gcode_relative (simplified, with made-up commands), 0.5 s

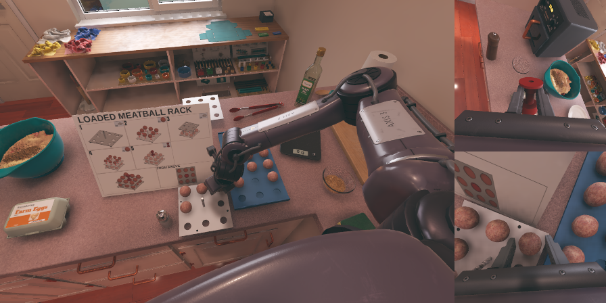R 451 -137 31, 29 7 -96, 22 -97 0, 52. L 481 506 346, 61 42 -67, 77 -51 38, 21. Base. Head -23 53. Camera 123 -28 690, 55 -24 -80, -40 -92 0

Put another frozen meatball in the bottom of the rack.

T1 G91 G1 X-2.6 Y-13.0 Z49.6 A-0.2 B0.1 C-1.8 S52.5
T2 G91 G1 X0.0 Y0.0 Z0.0 A0.0 B0.0 C0.0 S9.3
